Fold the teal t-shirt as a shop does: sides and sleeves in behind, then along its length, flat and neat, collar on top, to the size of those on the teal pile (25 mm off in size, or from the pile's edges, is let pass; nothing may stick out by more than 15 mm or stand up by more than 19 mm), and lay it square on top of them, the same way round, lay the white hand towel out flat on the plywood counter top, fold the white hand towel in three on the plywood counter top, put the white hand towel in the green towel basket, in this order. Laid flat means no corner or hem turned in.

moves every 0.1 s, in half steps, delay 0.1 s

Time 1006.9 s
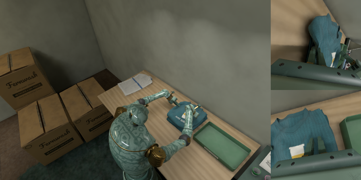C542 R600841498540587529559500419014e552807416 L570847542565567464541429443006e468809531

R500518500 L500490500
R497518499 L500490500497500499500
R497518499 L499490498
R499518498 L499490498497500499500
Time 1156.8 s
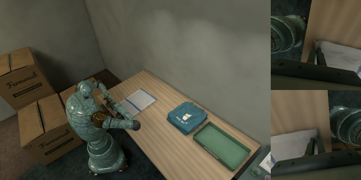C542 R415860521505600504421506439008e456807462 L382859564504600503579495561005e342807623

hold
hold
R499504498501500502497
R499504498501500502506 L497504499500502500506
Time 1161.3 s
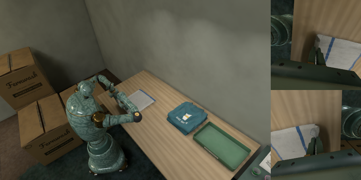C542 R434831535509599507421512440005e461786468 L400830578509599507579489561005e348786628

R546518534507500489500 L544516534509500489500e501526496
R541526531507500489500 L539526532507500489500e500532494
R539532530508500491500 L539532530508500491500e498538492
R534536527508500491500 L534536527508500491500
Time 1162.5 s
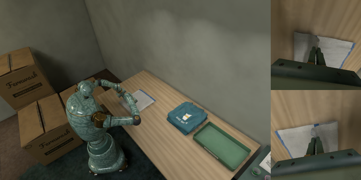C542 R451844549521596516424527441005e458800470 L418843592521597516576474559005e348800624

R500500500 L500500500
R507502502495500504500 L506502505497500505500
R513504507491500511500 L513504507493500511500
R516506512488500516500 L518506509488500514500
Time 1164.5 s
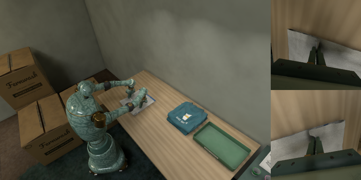C542 R463856557471593478427463443004e442795508 L430856600471593478574537557005e375797603

hold
R499498498500500500518 L500498500498500501517
R499496498498502501500 L501498502
R502496499 L501496502
R503496501 L501496502
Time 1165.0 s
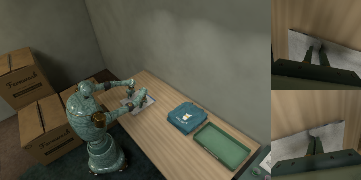C542 R464856556470593477426463444004e442795509 L430856600471593477574537556022e375797602

R508494506503500495500 L508494504503500497500
R514494510508500491500 L516494510506500492500
R517494514509500489500 L519494513507500489500
R517494516509500489500 L519494513509500489500
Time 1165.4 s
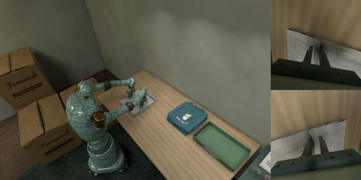C542 R466855558474595480425468443022e443794508 L433855602474594480575533558022e376796602

R520496517509500487500 L519496515510500486500
R524500516510500486500 L520500519510500486500
R524502518512500486500 L522502518510500486500
R522498516512500486500 L524498516512500486500
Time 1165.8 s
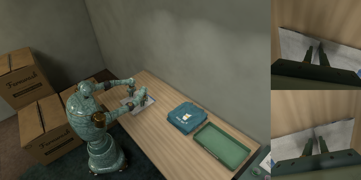C542 R471855562484598487422479441022e444793506 L437854606483598487577521560022e375796603

R516482512512500486500 L516482512512500486500
R511466507512500484500 L509466508512500484500
R506458506510500484500 L506460505510500484500
R504456505510500486500 L505458503510500486500
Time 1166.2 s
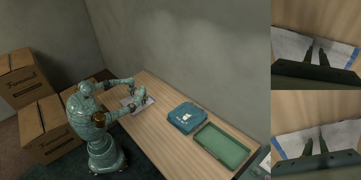C542 R474850564496600496421494439022e449792499 L441850608495600496579507561022e371794609

R501452502508500491500 L503452501508500491500
R497448497505500496500 L497446499505500494500
R494444495503500497500 L495444497
R494446495501500497500 L494446495501500497500
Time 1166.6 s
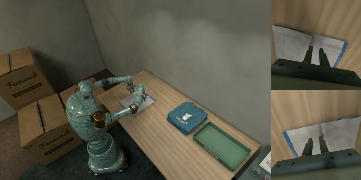C542 R474839565502600501421502439022e453788494 L441839608502600501579498561022e368790613

R497466497 L497466497
hold
R500500500500500500500 L500500500500500500500
hold
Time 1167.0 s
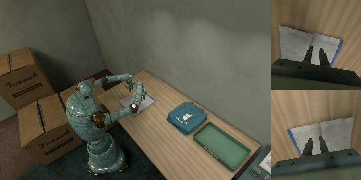C542 R474834564503600502421503439022e454786494 L441833608502600502579497561022e368787614

hold
B501500500
B504500500
B506500500
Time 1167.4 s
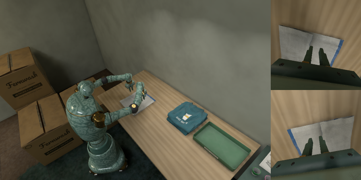C542 R474833564503600502421503439022e454786494 L441833608502600502579497561022e368787614

B508500500
B511500500
B513500500
B514500500
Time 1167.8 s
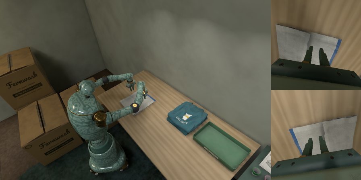C542 R477833567503600502421503439022e458786497 L444833610502600502579497561022e372787617

B516500500
B517500500
B518500500
B519500500
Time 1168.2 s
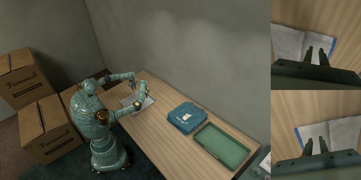C542 R483834571503600502421503439022e464786501 L450833615502600502579497561022e378787621

B520500500
B520500500
B519500500
B519500500
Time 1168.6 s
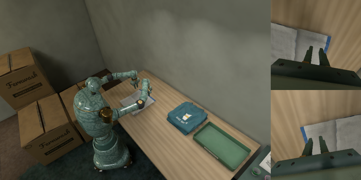C542 R491834576503600502421503439022e471786506 L457833620502600502579497561022e385787626

B518500500
B516500500
B515500501
B514500501
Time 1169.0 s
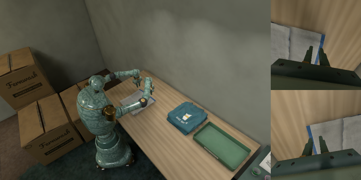C542 R497834581503600502421503439022e477786511 L464833624502600502579497561022e391787631

B512500500
B509500499
B507500500
B505500500
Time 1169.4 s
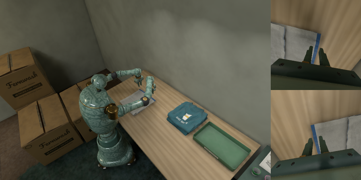C542 R501834583503600502421503439022e481786513 L468833627502600502579497561022e395787633

hold
hold
hold
R500510500498500501528 L500510500498500501528
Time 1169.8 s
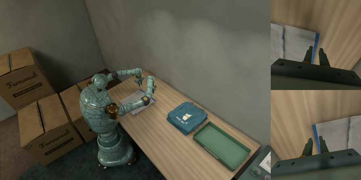C542 R501834584503600502421503439022e481786513 L468833627502600502579497561022e395787633

R501524504497500503500 L501524504499500503500
R502532506497500505500 L503532503497500505500
R502536506497500505500 L503536503497500505500
R504538505497500505500 L504538505497500505500
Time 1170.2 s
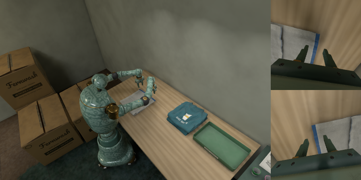C542 R502839585500600500421500439050e479789517 L469839628500600500579500561050e397790631

R502538508497500505500 L504538505497500505500
R502532506497500503500 L503532503497500503500
R501524504499500503500 L503524503497500503500
R501512502 L501512502
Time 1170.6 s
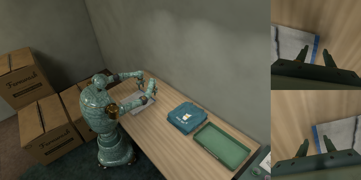C542 R503847586496600497421495439050e475791522 L470847629496600497579505561050e400793627

R500504500500500500500
hold
L498500501
R499500498
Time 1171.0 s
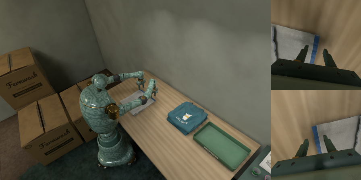C542 R503848587496600497421495439050e475791522 L470848629496600497579505561050e400793627

R499508498 L499508498
R497516499 L497516497
R497522499 L495524497
R497526497 L496528499
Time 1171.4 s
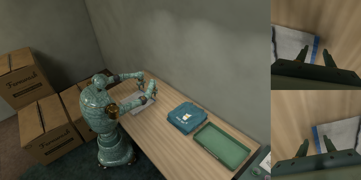C542 R503851586496600497421495439050e474793522 L470851629496600497579505561050e400795626

R497530497 L497530497
R497530497 L497528497
R497524497499500498500 L497524499
R497518497 L497520497
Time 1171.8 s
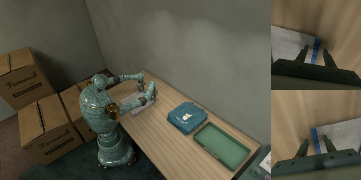C542 R502858586496600497421495439050e473796522 L469857629496600497579505561050e399798625

R497510499 L497512497501502497500
hold
L498502501500500500500
hold
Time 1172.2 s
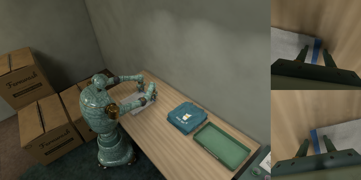C542 R502859586496600497421495439050e473797523 L469859629497600497580504560050e399799625

hold
R499502498500500500497 L498502501500500500497
hold
R500502500500500500497 L500502500500500500497
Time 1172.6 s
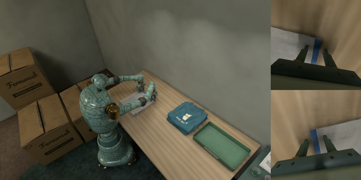C542 R502859586496600497421495439047e473797522 L469859629496600497579505561047e399799625

R500502500500500500497 L500502500500500500497
R500502500500500500497
R500502500500502500497 L500502500502500499497
R502502499500502500497
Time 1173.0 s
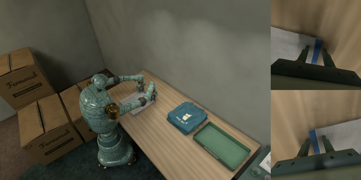C542 R502859586496600497421495439042e473797523 L469859628496600497579505561042e399799625

R502502499499500498497 L501502502499500498497
R501502502499500498497
R501502502500500500497 L500502500500500500497
R500502500502500499497
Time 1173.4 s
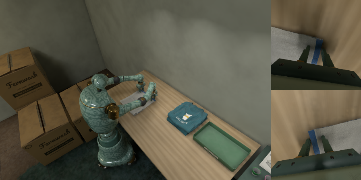C542 R502859586496600496421494439036e472797523 L469859628496600497579505560036e399799625

R502502499502500499497 L500502500500500500497
R502502499500500500497
R502502499499500498497 L501502502502500499497
R500502500499500498497
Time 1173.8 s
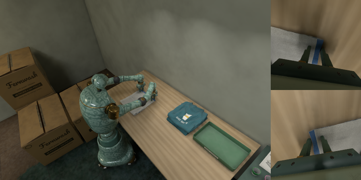C542 R502859586496600496421494439031e472797523 L469859628496600497579505560031e399799625

R500504500500500500497 L500502500500500500497
R502502499500500500497
R502502499500500500497 L501502502499500498497
R500504500502500499497
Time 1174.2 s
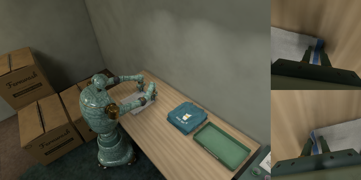C542 R502859585496600496421494439027e472797523 L469859628496600497579505560026e399799625

R500502500502500499497 L501502502502500499497
R500502500500500500497
R503504501499502498497 L500504500500500500497
R503504501499502498497
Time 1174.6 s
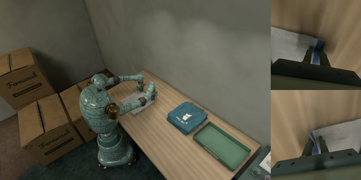C542 R502859585496600497421494439021e472797523 L469859628496600497580505560021e399799625

R500502500500500500497 L500504500500500500497
R500504500500500500497
R502504499500500500497 L501504502500500500497
hold
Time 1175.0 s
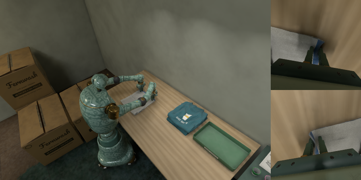C542 R502859586496600496421494439017e472797523 L469859628496600497580505560016e399799625

R503504501500500500497 L501504502500500500497
hold
R500504500501500497497 L501504502502500499497
hold
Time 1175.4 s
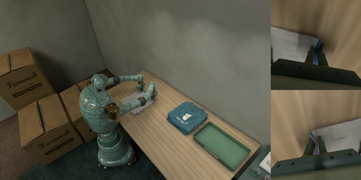C542 R502859586496600496421494439015e472797523 L469859628496600497580505560012e399799625

R500504500500500500497 L500504500499500498497
hold
R500504500500500500497 L501504502500500500497
hold
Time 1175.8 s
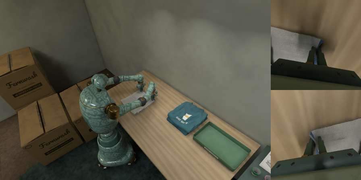C542 R502859586496600497421495439014e473797523 L469859628496600497580505560006e399799625

R502504499500500500497
hold
R502504499500502500497
R499504498500502500497
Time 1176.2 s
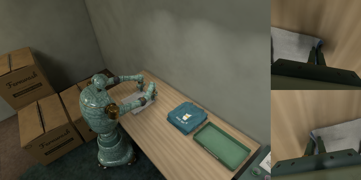C542 R502859586496600497421495439013e472797523 L469859628496600497580505560006e399799625

R499504498500500500497
hold
R501504497500500500497
hold
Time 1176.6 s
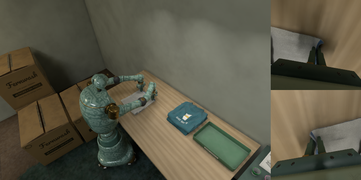C542 R502859586496600497421495439010e473797522 L469859628496600497580505560006e399799625

hold
hold
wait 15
R502504499498500501497 L501502502500498500504
R502504499498500501497
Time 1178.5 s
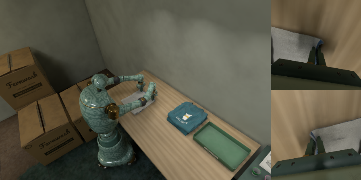C542 R502859586496600497421495439009e472797523 L469859628496600497579505561005e399799625

hold
hold
R502504499500500500497
R502504499500500500504
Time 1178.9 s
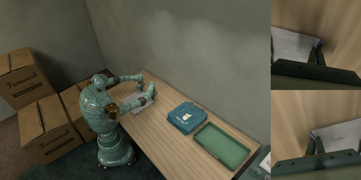C542 R502859586496600497421494439006e472797523 L469859629496600497579505561005e399799625

R501504497500500500504
hold
R502506499500500500504
hold
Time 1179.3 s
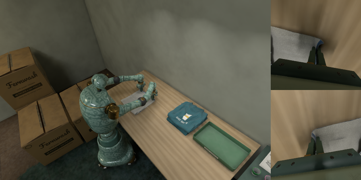C542 R502859586495600497421494439004e472797523 L469859629496600497579505561005e399799625

hold
hold
R499498496499500498500 L498494501502500499500
R496488495501500497500 L495484497
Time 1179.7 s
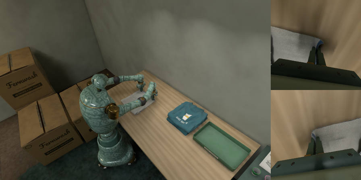C542 R502859586496600496421495439004e473797523 L469858628496600497579505561005e399799626

R493480492501500497500 L490476495501500497500
R490472488501500497500 L487470491503500497500
R486468488503500497500 L484468490503500497500
R481466485503500497500 L481466487501500497500
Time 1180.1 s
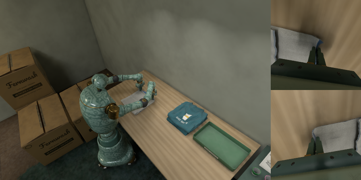C542 R500853584499600499421498439004e477796516 L466852627499600499579501561005e395798631

R477462480503500495500 L476462484503500497500
R472460477505500494500e526482456 L473460481505500494500
R467460475505500494500 L468460478505500494500
R465462473505500494500 L465462475505500494500
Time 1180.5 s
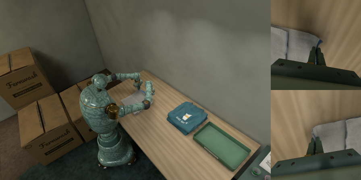C542 R494845579503600502421504439004e483793506 L461844623503600503579496561005e388795637

R464464471505500494500 L466464473505500494500
R462466472505500494504 L466466473505500494500
R465470473503500495500 L467470475503500495500
R470476478501500497500 L473478479501500497500
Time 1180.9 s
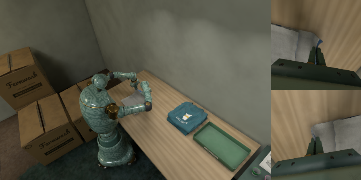C542 R486838573508599506421510439004e486790498 L453837617508600506579490561005e383791642

R484486488 L486488488502500499500
R496496495500500500500
L500498500
hold
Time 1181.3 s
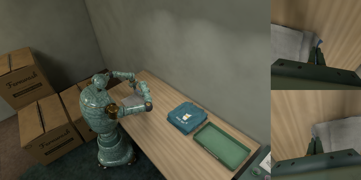C542 R484836571508599506421510439004e487789497 L451835616508599507579490561005e382790643

R498498501
hold
hold
hold
B496500500
